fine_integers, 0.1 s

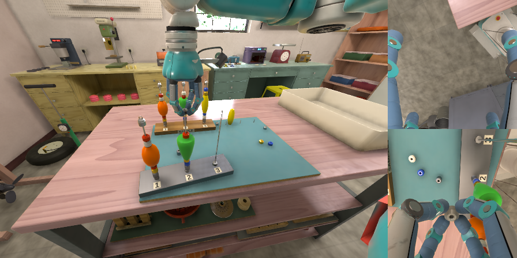R 413 -180 198, 0 0 -100, -50 87 0, 14, tips 0 -14 123, 14 0 123, 0 13 123, -14 0 123. L 476 258 403, 0 0 -100, 0 -100 0, 126, tips 0 73 123, 73 0 123, 0 -73 123, -73 0 123. Base. Head -32 34. Camera 152 -46 340, 70 -43 -57, -52 -85 0
41343,-18001,19789,8128,-30319,-37,1374,0,-1444,12284,1352,0,12311,0,1270,12313,-1385,0,12300,47622,25830,40306,-31413,-45,64,12610,0,7272,12312,7280,0,12308,0,-7278,12309,-7280,0,12308,0,0,0,-5506,6013

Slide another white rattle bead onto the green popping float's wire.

38673,-16648,22984,6532,-30649,66,1142,0,-1311,12235,1169,0,12245,0,1097,12251,-1257,0,12238,47618,25827,40311,-31413,-44,58,12610,0,7273,12312,7280,0,12308,0,-7278,12309,-7280,0,12308,0,-1,-2,-5495,6011
